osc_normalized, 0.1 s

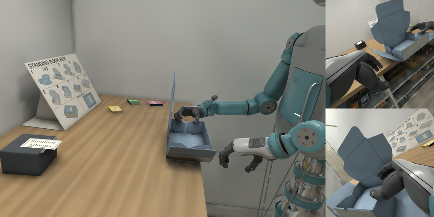R 509 -94 74, 7 98 -16, 99 -5 13, 47, tips 16 16 124, 21 78 125, 4 78 125. L 384 253 82, 4 -41 -91, -97 21 -14, 47, tips 15 -16 125, 21 -77 125, 4 -78 126. Base. Camera 601 870 439, 2 -95 -32, -100 -5 8

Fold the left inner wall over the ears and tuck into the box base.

[0.000, 0.000, 0.000, 0.000, 0.000, 0.000, -0.14, 0.000, 0.000, 0.000, 0.000, 0.000, 0.000, 0.000, 0.000, 0.000, 0.091, 0.029, -0.036, -0.008, -0.022, 0.051, 0.03, 0.000, 0.000, 0.000, 0.000, 0.000, 0.000, 0.000, 0.000, 0.000, 0.000, 0.000, 0.000]
